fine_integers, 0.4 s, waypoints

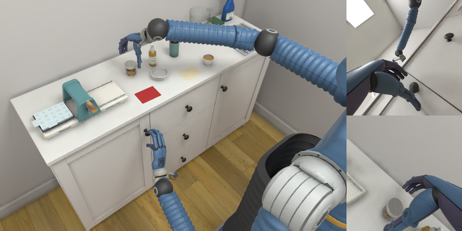R 954 152 902, 14 19 -97, 98 14 17, 104, tips 15 -18 141, 23 101 142, 6 101 142, -10 102 137. L 669 248 655, 98 -16 -6, 0 34 -94, 75, tips 15 3 142, 23 -87 142, 6 -87 142, -10 -88 137. Camera 8 682 1689, 51 -44 -74, -62 -78 3
95425,15194,90151,-20173,-23525,-3738,10379,1509,-1802,14124,2326,10073,14202,595,10080,14208,-1046,10188,13741,66905,24764,65482,-8804,15029,-10503,7499,1500,322,14209,2294,-8682,14199,623,-8671,14183,-1033,-8810,13739

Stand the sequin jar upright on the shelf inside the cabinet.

95560,15232,87389,-20170,-23523,-3738,9104,1522,-1185,14283,2322,9213,14199,593,9377,14207,-1043,9471,13738,68939,24329,65381,-8801,15026,-10500,6230,1507,-355,14310,2293,-7981,14201,621,-7971,14187,-1031,-8100,13740
